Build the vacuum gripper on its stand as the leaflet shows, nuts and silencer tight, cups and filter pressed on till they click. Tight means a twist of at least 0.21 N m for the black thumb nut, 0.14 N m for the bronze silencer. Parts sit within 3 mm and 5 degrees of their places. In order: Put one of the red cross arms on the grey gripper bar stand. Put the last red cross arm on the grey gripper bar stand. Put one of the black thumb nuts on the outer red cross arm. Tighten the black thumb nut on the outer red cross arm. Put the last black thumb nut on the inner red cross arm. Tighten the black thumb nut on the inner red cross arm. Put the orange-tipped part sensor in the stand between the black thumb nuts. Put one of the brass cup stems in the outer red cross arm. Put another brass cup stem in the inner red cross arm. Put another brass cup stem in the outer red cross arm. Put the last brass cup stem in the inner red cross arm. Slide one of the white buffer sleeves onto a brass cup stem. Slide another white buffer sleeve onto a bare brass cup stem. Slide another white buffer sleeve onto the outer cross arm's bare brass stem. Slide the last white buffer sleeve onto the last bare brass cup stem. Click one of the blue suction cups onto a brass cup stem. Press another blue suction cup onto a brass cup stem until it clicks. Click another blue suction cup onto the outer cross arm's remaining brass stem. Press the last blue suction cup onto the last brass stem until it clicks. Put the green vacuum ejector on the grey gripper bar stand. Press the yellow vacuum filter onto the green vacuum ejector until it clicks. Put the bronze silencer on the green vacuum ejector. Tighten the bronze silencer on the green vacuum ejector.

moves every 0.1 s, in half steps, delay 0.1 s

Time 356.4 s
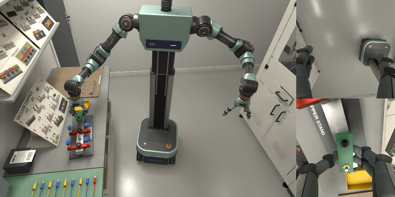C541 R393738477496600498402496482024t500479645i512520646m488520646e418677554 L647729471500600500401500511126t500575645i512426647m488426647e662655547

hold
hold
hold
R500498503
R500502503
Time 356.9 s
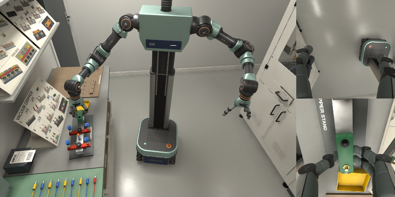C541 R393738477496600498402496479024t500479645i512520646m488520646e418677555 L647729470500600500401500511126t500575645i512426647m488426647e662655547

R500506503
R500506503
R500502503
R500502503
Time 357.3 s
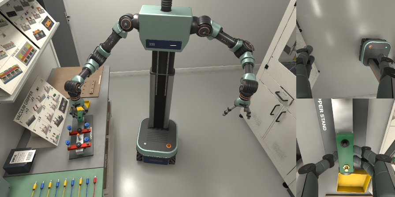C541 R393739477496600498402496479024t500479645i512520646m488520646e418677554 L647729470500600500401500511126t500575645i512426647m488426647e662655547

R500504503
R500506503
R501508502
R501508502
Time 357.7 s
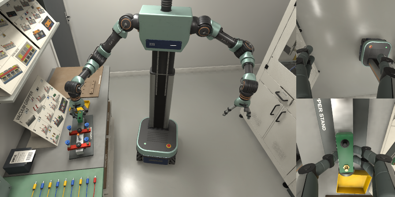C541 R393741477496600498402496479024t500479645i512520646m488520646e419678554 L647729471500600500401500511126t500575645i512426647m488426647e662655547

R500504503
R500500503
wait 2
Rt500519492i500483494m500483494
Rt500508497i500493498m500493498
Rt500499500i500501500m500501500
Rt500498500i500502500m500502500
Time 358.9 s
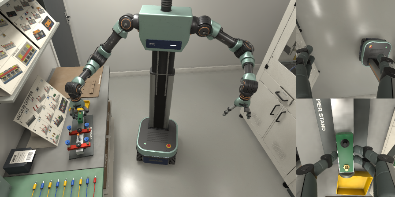C541 R393742477496600498402496479034t500474645i512525647m488525646e419678554 L647729471500600500401500511126t500575645i512426647m488426647e662655547

Ri500504500
Rm500502500
R501498502t500502500i500497500m500498500
R501482502500508500500i500498500m500498500
R500464500500518500500t500509498i500493499m500493499
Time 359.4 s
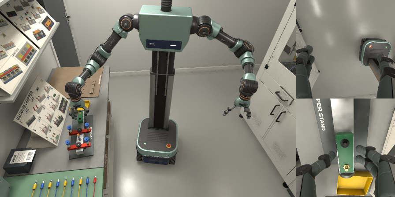C541 R393741477496600498402496481038t500472645i512527647m488527647e419678554 L647729470500600500401500511126t500575645i512426647m488426647e662655547

R498462501501540502500t500501500i500499500m500499500
R500472503501562502500t500509498i500492498m500493498
R500484503501552502500t500499501i500500501m500500501
Rt500505499i500495499m500495499
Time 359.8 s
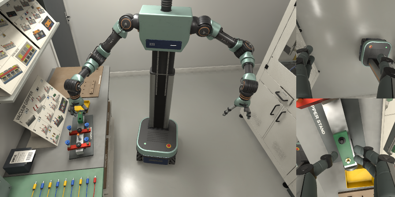C541 R393735477495600501401495515026t500478644i512522646m488522646e417676554 L647729471500600500401500511126t500575645i512426647m488426647e662655547

Rt500497501i500502501m500502501
hold
hold
Rt500498501 B499498494
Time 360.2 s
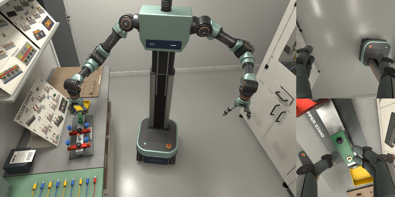C541 R392735477495600501402495517030t500476645i512523646m488523646e417676553 L647729470500600500401500511126t500575645i512426647m488426647e662655547

Ri500501500 B496495482
B493490466
B489486452
B487483442
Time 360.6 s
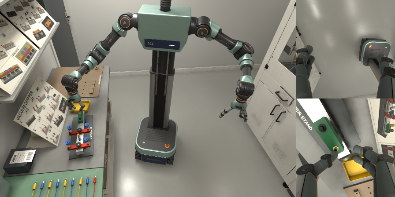C541 R378735498495600502404494528032t500475646i512524647m488524646e412676568 L631729462500600500402500522126t500575645i512426647m488426647e655654539

B485482435
B484481428
R503498500 B484481428
B485481431
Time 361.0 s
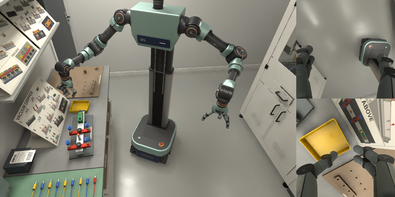C541 R357735540495600502412495547032t500475646i512524647m488524646e406676600 L597729453500600500409500542126t500575645i512426647m488426647e638654522

B486482436
B488485446
B491489459
B494493473
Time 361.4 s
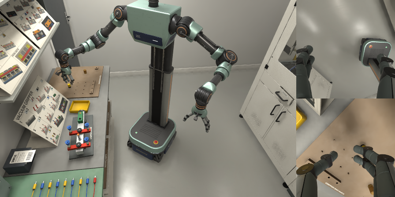C541 R348735572496600503420495560032t500475646i512524647m488524646e405676626 L572729450500600500416500555126t500575645i512426647m488426647e621655512

B497497488
hold
hold
hold
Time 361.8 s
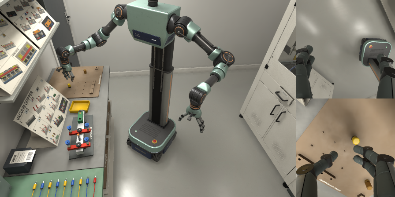C541 R348735573496600503420495560032t500475646i512524647m488524646e406677629 L571729450500600500417500556126t500575645i512426647m488426647e619655511

hold
hold
hold
hold
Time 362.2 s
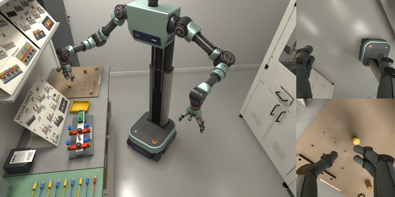C541 R348735574496600503420495560032t500475646i512524647m488524646e406677629 L571729450500600500417500556126t500575645i512426647m488426647e619655511

hold
R476512515
R454532526
R460554524
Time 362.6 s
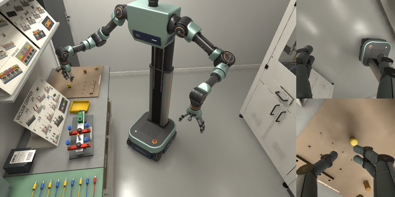C541 R342740577496600503420495560032t500475646i512524647m488524646e404676628 L571729450500600500417500556126t500575645i512426647m488426647e619655511

R480564514
R494544508
hold
hold
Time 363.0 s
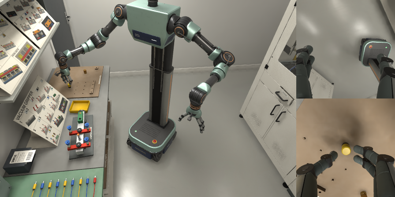C541 R340747578496600503420495560032t500475646i512524647m488524646e405677624 L571729450500600500417500556126t500575645i512426647m488426647e619655511

hold
R500520503501500502500
R500540503t500505500i500496500m500496500
R501534502i500495500m500495500
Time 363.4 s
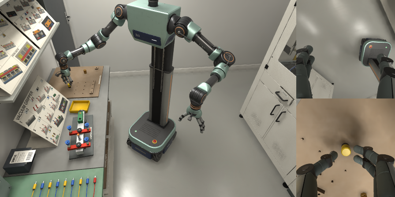C541 R340752578496600504420494560031t500476646i512523646m488524646e406678622 L571729450500600500417500556126t500575645i512426647m488426647e619655511

R500514500t500505500
Rt500505500i500495500m500495500
R501500502t500505500i500495500m500495500
Rt500505500i500495500m500495500
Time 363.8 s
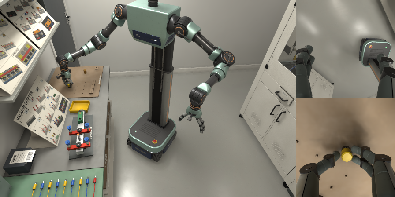C541 R340754578495600504420494560017t500483646i512517647m488517647e406678621 L571729450500600500417500556126t500575645i512426647m488426647e619655511

Rt500505500i500495500m500495500
R501498502t500501500i500500499m500495500
Rt500505498i500496499m500497499
Rt500515494i500489496m500490496
Rt500522489i500483493m500485493
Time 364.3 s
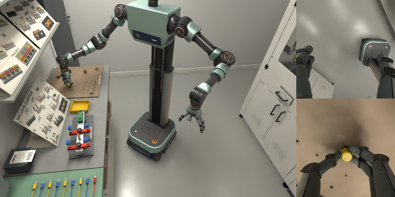C541 R340754578495600504420494560014t500484646i512516647m488515647e406678621 L571729450500600500417500556126t500575645i512426647m488426647e619655511

R501494502t500517492i500487495m500488495
R501472502t500517492i500486495m500487495
R500446503498498501500
R501418504
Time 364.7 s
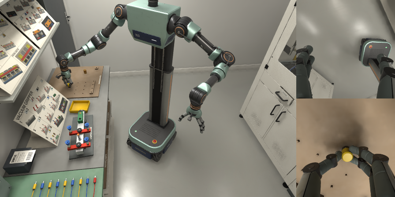C541 R340750578495600504420494560011t500486645i512515646m488514646e406677624 L571729450500600500417500556126t500575645i512426647m488426647e619655511

R503406503499496498500t500518492i500484494m500486495
R500412506t500519491m500485494
R498434507t500521490i500482493m500484493
R500464506500498500500t500523488i500480492m500482492
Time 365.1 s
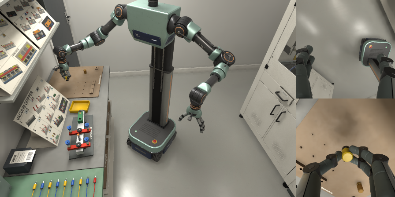C541 R340732578495600503419494558011t500486645i512515646m488514646e402672631 L571729450500600500417500556126t500575645i512426647m488426647e619655511

hold
hold
R501498502
B500500501
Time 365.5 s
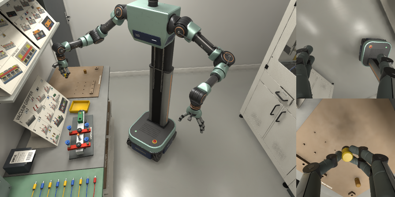C541 R340729579495600503419494558011t500486645i512515646m488514646e401671632 L571729450500600500417500556126t500575645i512426647m488426647e619655511

B501503508
B504507520
B507513535
B509517548
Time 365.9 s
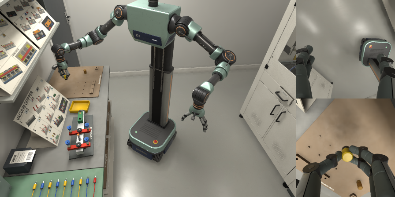C541 R342730567495600502415494553011t500486645i512515646m488514646e401671622 L580728451500600500414500551126t500575645i512426647m488426647e625655514

B510522560
B511524567
B512526573
R502496506500500500500 B512527575
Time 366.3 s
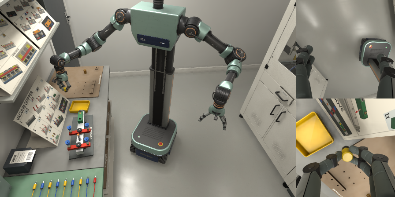C541 R359730522494600501407494535011t500486645i512515646m488513646e405671589 L614729456500600500406500533126t500575645i512426647m488426647e646655527

B511526571
B511525569
B510521560
B508517549
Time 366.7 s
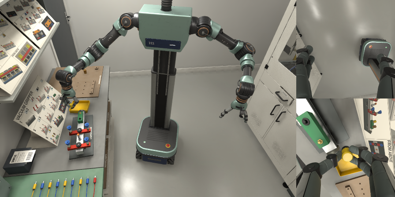C541 R386729479494600501401494514011t500486645i512515647m488513646e415671557 L650729469500600500401500512126t500575645i512426647m488426647e664654544

B506512535
B503507520
hold
hold
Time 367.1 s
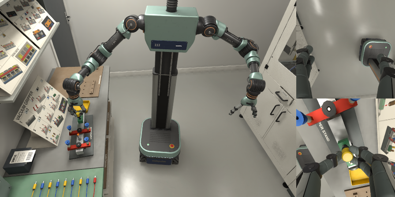C541 R394729470494600500401494509011t500486645i512515647m488513646e420671547 L659729474500600500400500507126t500575645i512426647m488426647e669654552

hold
hold
hold
hold
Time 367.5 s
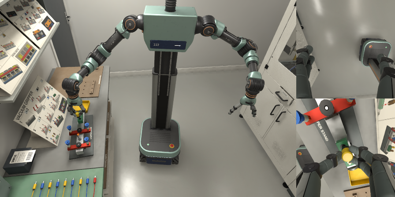C541 R393730471494600500401494509011t500486645i512515647m488513646e420671547 L658729474500600500400500507126t500575645i512426647m488426647e669655551

hold
hold
hold
R503506503500500503500
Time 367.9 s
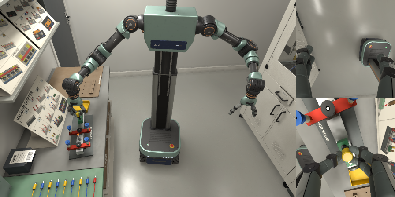C541 R393729471494600500401494509011t500486645i512515647m488513646e420671547 L658729474500600500400500507126t500575645i512426647m488426647e669655551

R507510502
R507508502500500503500
R504500502
hold
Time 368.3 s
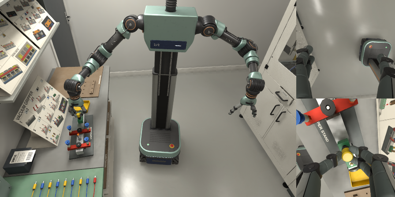C541 R394731471492600500401492509011t500486645i512515647m488513646e421673547 L658729474500600500400500507126t500575645i512426647m488426647e669655551

hold
R500500503
hold
R503502503502500499500
R503504503
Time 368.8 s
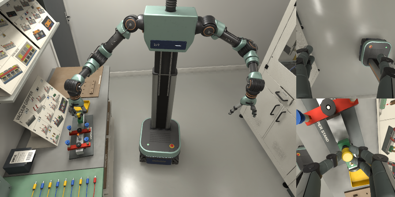C541 R395731471493600501401493509011t500486645i512515647m488513646e421673547 L658729474500600500400500507126t500575645i512426647m488426647e669655551

R500504503
R498502501t500522489i500480491
R500504503
R500504503
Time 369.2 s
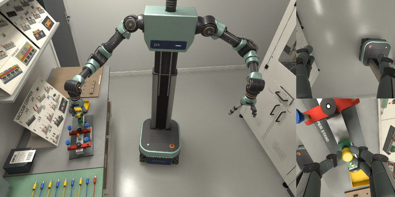C541 R395733471493600501401493509011t500486645i512515646m488513646e422673547 L658729474500600500400500507126t500575645i512426647m488426647e669655551

R500506503
R500504503
R500504503
R500504503
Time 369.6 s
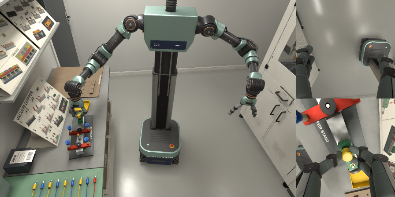C541 R395734471493600501401493509011t500486645i512515646m488513646e422674547 L658729474500600500400500507126t500575645i512426647m488426647e669655551

R500506503
hold
hold
hold
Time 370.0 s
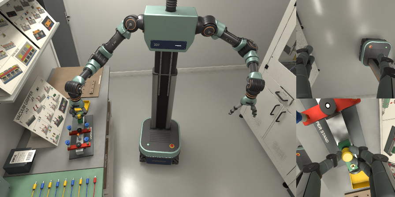C541 R395734471493600501401493509010t500486645i512515646m488513646e422674546 L658729474500600500400500507126t500575645i512426647m488426647e669655551

R498500501
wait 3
Rt500514494i500487495m500489496
Rt500502499i500498499m500498499
Rt500499500i500501500m500501500
Rt500498500i500502500m500503500
Rt500497500i500503500m500503500
Rt500494500i500506500m500506500
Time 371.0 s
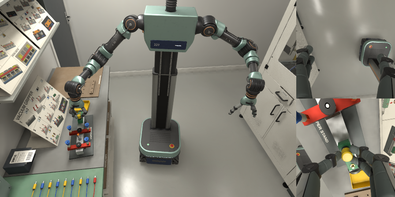C541 R395734471493600501401493509016t500483645i512517647m488516646e423674546 L658729474500600500400500507126t500575645i512426647m488426647e669655551

Rt500492500i500508500m500508500
Rt500494500i500505500m500506500
Ri500502500
hold
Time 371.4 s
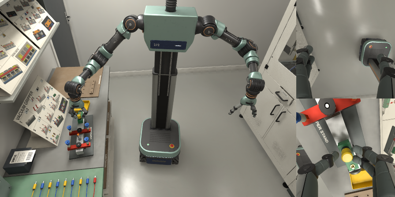C541 R395734471493600501401493509029t500476645i512524647m488522646e423674546 L658729474500600500400500507126t500575645i512426647m488426647e669655551

R500490503
R500472503
R500460503500506500500t500498500i500502500m500502500
R495464504499524496500
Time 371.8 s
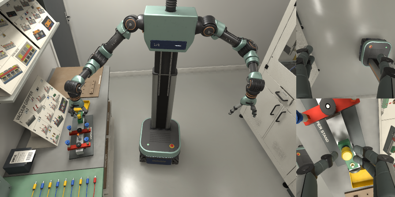C541 R395730471493600501401493511030t500476645i512523647m488523646e421672547 L658729474500600500400500507126t500575645i512426647m488426647e669655551

R493476504499530493500
R494488502499520496500
hold
hold
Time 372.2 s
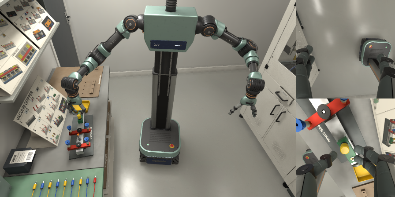C541 R394727471496600501403496525034t500474645i512525647m488525646e419670547 L658729474500600500400500507126t500575645i512426647m488426647e669655551

hold
B499500498
B496498491
B491496479
B485495466
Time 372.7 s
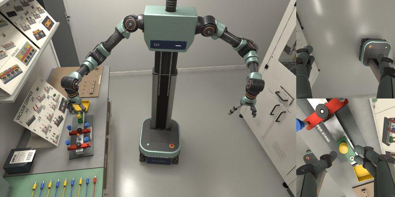C541 R392727474496600501404495527034t500474645i512525647m488525646e418670552 L656730473500600500400500509126t500575645i512426647m488426647e668654549

B479493454
B474491445
B470490435
B467490429
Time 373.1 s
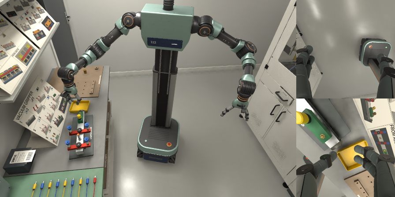C541 R374727513496600502410496543034t500474645i512525647m488525646e413670583 L633729466500600500403500526126t500575645i512426647m488426647e659654540

B466490425
B464489422
B465489422
B467490426
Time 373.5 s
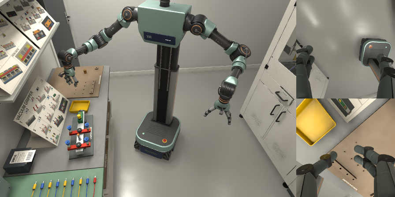C541 R361727560497600503420496560034t500474645i512525647m488525646e415670626 L607729463500600500410500544126t500575645i512426647m488426647e645655529

B468490430
B471490437
B475492444
B480494454
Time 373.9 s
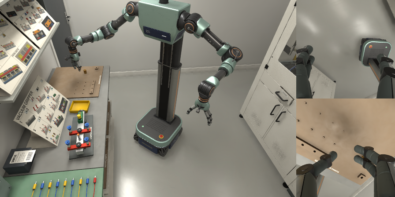C541 R359727615497600503435496576034t500474645i512525647m488525646e424670662 L577729466500600500422500563126t500575645i512426647m488426647e631655523

B485495467
B490496478
R502498499
hold
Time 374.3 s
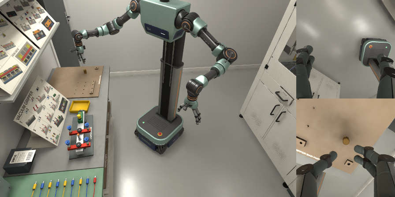C541 R361727632497600503441496580034t500474645i512525647m488525646e429670675 L568729468500600500427500568126t500575645i512426647m488426647e625655521

hold
hold
hold
hold
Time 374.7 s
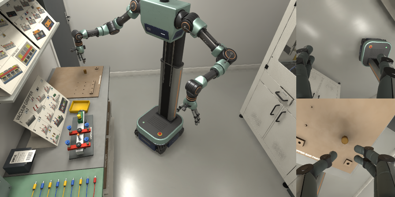C541 R361727631497600504441496580034t500474645i512525647m488525646e429670674 L568729467500600500427500568126t500575645i512426647m488426647e626655521

R501518504
R500540500
R499564498
R499576498
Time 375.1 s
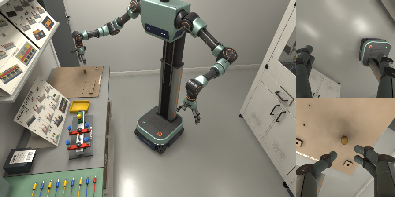C541 R361735632498600503441496580034t500474645i512525647m488525646e430673671 L569729468500600500427500568126t500575645i512426647m488426647e626655521

R501568502
R501550502
R503526503
hold
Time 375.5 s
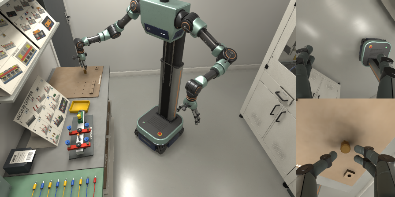C541 R361746631498600503441496580034t500474645i512525647m488525646e432676667 L568729468500600500427500568126t500575645i512426647m488426647e626655521

hold
hold
R497520500
R496538498t500504500i500496500m500496500
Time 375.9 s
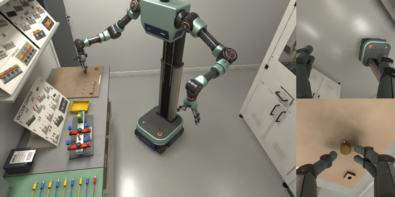C541 R361747632497600503441496580034t500474645i512525647m488525646e432677666 L569729468500600500427500568126t500575645i512426647m488426647e626655521

R499534498t500512500i500488500m500489500
R500516500i500488500m500489500
Rt500502499i500498499m500498499
Rt500508496i500494497m500494497
